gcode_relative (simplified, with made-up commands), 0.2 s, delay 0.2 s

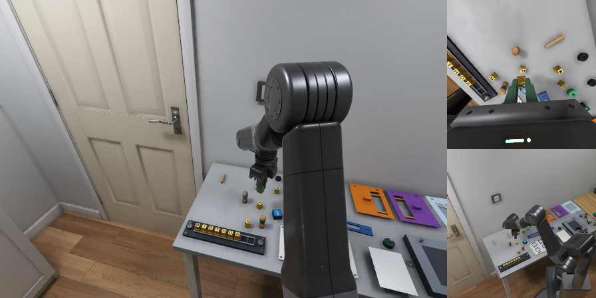R 420 388 917, 1 0 -100, 100 7 1, 14. Base. Camera -106 65 1506, 58 58 -57, 71 -71 0

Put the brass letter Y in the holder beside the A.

G91 G1 X-49.0 Y-18.3 Z-10.4 A0.4 B0.1 C7.8 S0.2
